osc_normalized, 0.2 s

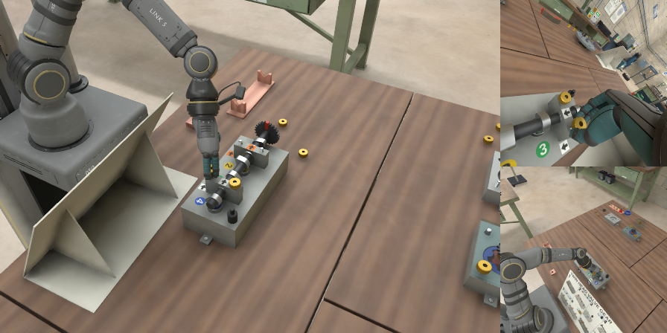R 467 37 988, 0 1 -100, 50 -86 -1, 18, tips 12 23 104, 18 53 105, 4 54 105. Base. Camera 836 -501 1635, -33 63 -70, 88 47 0

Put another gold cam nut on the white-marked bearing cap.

[-0.003, -0.003, -0.027, 0.002, -0.011, 0.000, 0.92, 0.000, 0.000, 0.000, 0.000, 0.000, 0.000, 0.000, 0.000, 0.000, 0.000, 0.000, 0.000]
